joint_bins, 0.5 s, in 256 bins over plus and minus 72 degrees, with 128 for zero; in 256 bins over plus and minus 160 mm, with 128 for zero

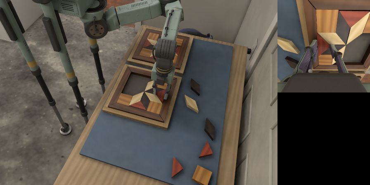R joints -31 100 79 115 -104 -96 5, 610 -199 66, 0 0 -100, -100 0 0, 38. Torso joints 609. Base. Camera 716 -825 878, -19 58 -79, 95 31 0

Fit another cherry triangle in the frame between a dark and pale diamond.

128 127 129 129 129 129 128 73 128 128 128 128
